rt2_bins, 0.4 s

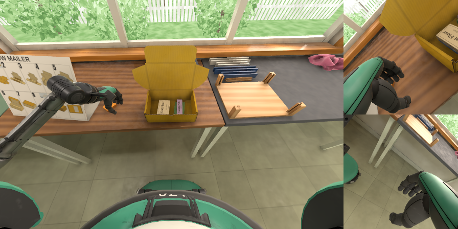R -189 -504 876, -1 0 -100, 100 4 -1, 52, tips 15 13 125, 21 80 125, 4 81 125, -12 81 121, -27 83 109. L 458 248 890, 0 -1 -100, -99 14 0, 42, tips 15 -18 124, 21 -75 125, 4 -75 126, -12 -75 121, -28 -78 110. Base. Head 0 48. Camera 126 0 1296, 58 0 -82, 0 -100 0

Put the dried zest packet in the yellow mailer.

0 167 134 112 147 128 128 116 128 128 128 128 128 128 128 128 128 128 128 128 128 128 128 146 148 123 128 129 183 108 128 135 128 128 121 128 128 121 128 128 121 128 129 122 128 128 128 128 128 128
